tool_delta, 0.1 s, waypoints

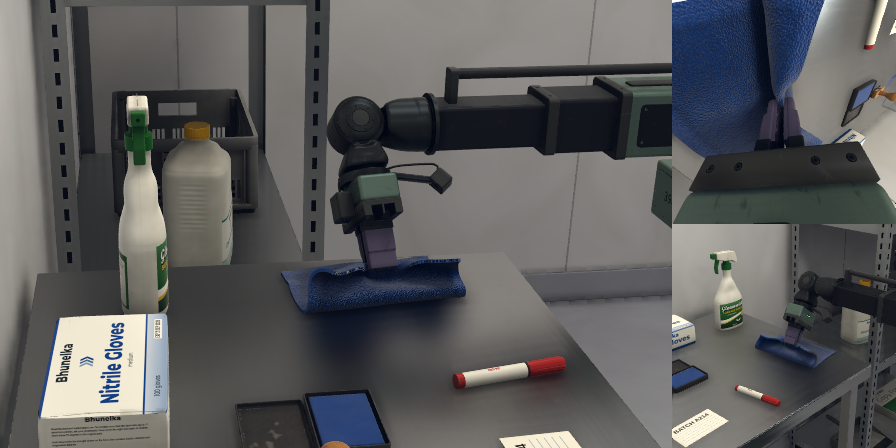R 72 570 1323, 19 81 -55, 27 -58 -77, 5. Camera 1519, 1 37 93, 100 -3 0

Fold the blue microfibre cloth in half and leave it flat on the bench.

R501462484502500500501
